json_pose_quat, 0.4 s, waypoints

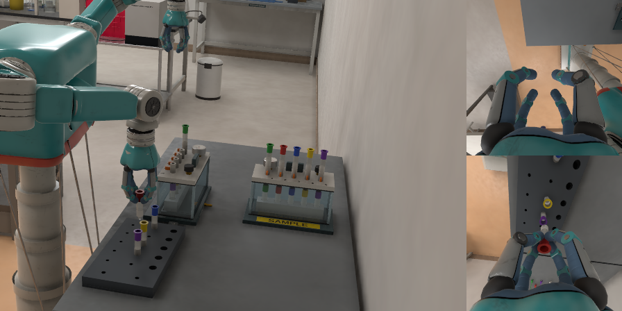R 356 -358 990, 1 -1 -100, 77 -64 1, 9, tips 0 -10 123, 10 0 122, 0 12 123, -12 0 123. L 321 439 1169, -1 0 -100, 62 -78 0, 36, tips 0 25 123, 25 0 123, 0 -25 123, -25 0 123. Base. Camera 564 -1541 1555, -1 93 -36, 100 4 8
{"right": {"position": [0.356, -0.358, 0.990], "rotation": [0.004, 0.905, 0.426, 0.002], "gripper": 0.009, "thumb": [0.000, -0.010, 0.123], "index": [0.010, 0.000, 0.122], "middle": [0.000, 0.012, 0.123], "ring": [-0.012, 0.000, 0.123]}, "left": {"position": [0.321, 0.439, 1.169], "rotation": [0.001, -0.944, -0.329, 0.004], "gripper": 0.036, "thumb": [0.000, 0.025, 0.123], "index": [0.025, 0.000, 0.123], "middle": [0.000, -0.025, 0.123], "ring": [-0.025, 0.000, 0.123]}, "base": [0.000, 0.000, 0.000]}

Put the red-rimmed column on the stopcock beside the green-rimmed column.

{"right": {"position": [0.373, -0.241, 1.019], "rotation": [0.000, 0.787, 0.618, -0.001], "gripper": 0.000, "thumb": [0.000, 0.007, 0.113], "index": [-0.009, 0.000, 0.110], "middle": [0.000, -0.013, 0.107], "ring": [0.011, 0.000, 0.108]}, "left": {"index": [0.024, 0.000, 0.123], "ring": [-0.024, 0.000, 0.123]}}
